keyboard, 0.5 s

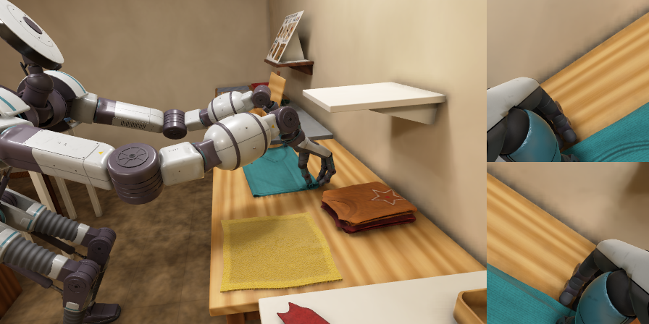R 213 465 882, 0 100 0, 100 0 7, 18, tips 21 39 153, 30 77 155, 6 77 154. L 182 462 1254, 1 100 -1, -100 1 -7, 19, tips 21 -39 154, 30 -77 155, 6 -78 155. Base. Camera 493, -3 40 92, 100 7 0

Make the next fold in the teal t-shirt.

R> d5 r5 z20 thumb -1 -12 0 index 0 12 0 middle 0 12 0 L> d6 r4 z19 thumb -1 11 0 index 0 -11 0 middle 0 -12 0
